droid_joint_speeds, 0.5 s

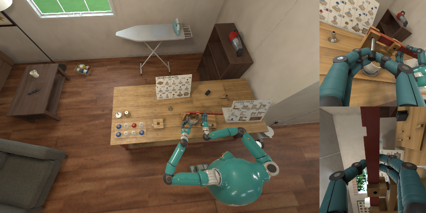R joints 102 5 -88 81 3 -103 -76, 573 130 1096, 99 -14 1, 0 -1 -100, 21, tips 0 -19 145, 12 19 146, -12 19 146. L joints -1 88 15 128 -119 29 -28, 495 324 1108, 87 -36 -35, -17 -87 46, 7, tips 0 13 145, 12 -12 146, -12 -9 146. Torso joints 475. Base. Camera 118 643 2351, 42 -5 -91, -10 -100 1

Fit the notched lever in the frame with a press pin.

[0.00, 0.00, 0.00, 0.00, 0.00, 0.00, 0.00, 0.95, 0.000, 0.000, 0.000, 0.000, 0.000, 0.000, 0.000, 0.000, 0.000, 0.35, 0.09, -0.33, 0.00, 0.03, 0.16, 0.22, 1.00, 0.000, 0.000, 0.000, 0.000, 0.000, 0.000, 0.000, 0.000, 0.000, 0.000, 0.000, 0.000, 0.000]
